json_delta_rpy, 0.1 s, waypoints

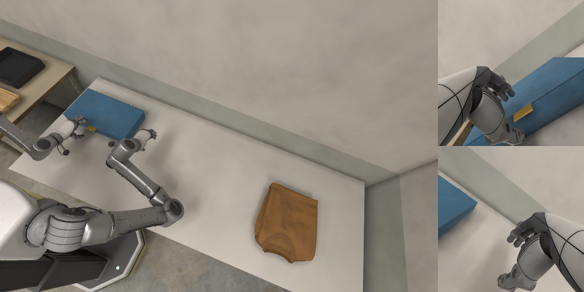R 557 -174 967, 17 0 -99, 99 -1 17, 63, tips 12 12 134, 25 91 135, 6 91 135, -11 91 131. L 515 190 907, 53 0 -85, -85 0 -53, 63, tips 12 -11 134, 25 -90 135, 6 -90 135, -11 -91 131. Base. Camera 143 -602 1982, 48 6 -87, 35 -93 14

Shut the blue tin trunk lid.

{"right": {"position": {"x": -3.8, "y": 0.0, "z": 2.2}, "grip": 0.61, "thumb": {"thumb_x": 0.1, "thumb_y": -0.2, "thumb_z": 0.0}, "index": {"index_x": 0.0, "index_y": -0.4, "index_z": 0.0}, "middle": {"middle_x": 0.0, "middle_y": -0.5, "middle_z": 0.0}, "ring": {"ring_x": 0.1, "ring_y": -0.4, "ring_z": 0.0}}, "left": {"position": {"x": -3.3, "y": -0.3, "z": 2.4}, "rotation": {"roll": 0.1, "pitch": -0.3, "yaw": 0.0}, "thumb": {"thumb_x": 0.3, "thumb_y": 0.3, "thumb_z": 0.0}, "index": {"index_x": 0.0, "index_y": 0.7, "index_z": 0.0}, "middle": {"middle_x": -0.1, "middle_y": 0.7, "middle_z": 0.0}, "ring": {"ring_x": 0.1, "ring_y": 0.5, "ring_z": 0.0}}, "base": {"forward": -72.8, "left": 0.0, "turn_left": 0.0}}
